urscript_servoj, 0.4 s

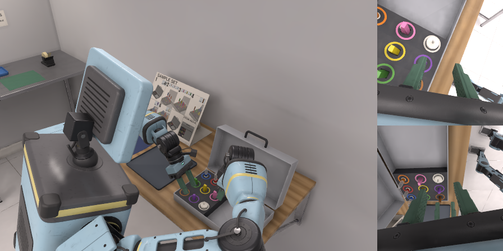R joints 132 40 -103 99 -63 75 -59, 488 -142 222, -1 28 -96, -91 -40 -11, 47. L joints 111 36 -96 117 -96 51 21, 443 18 127, 16 -54 -83, -89 -45 12, 47. Torso joints 463. Base. Camera -18 -733 1022, 43 71 -56, 86 -52 0
servoj([2.2980, 0.6967, -1.8037, 1.7291, -1.1032, 1.3156, -1.0296]) # right
rq_move(145) # right
servoj([1.9418, 0.6367, -1.6819, 2.0384, -1.6736, 0.8884, 0.3687]) # left
rq_move(146) # left
set_torso([0.463])
set_base([0.000, 0.000, 0.0000])

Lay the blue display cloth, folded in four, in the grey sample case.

servoj([2.3632, 0.6164, -1.9245, 1.7499, -1.0942, 1.2641, -0.3905]) # right
servoj([2.0507, 0.6432, -1.7075, 2.1187, -1.5770, 1.0647, 0.6508]) # left
set_torso([0.465])
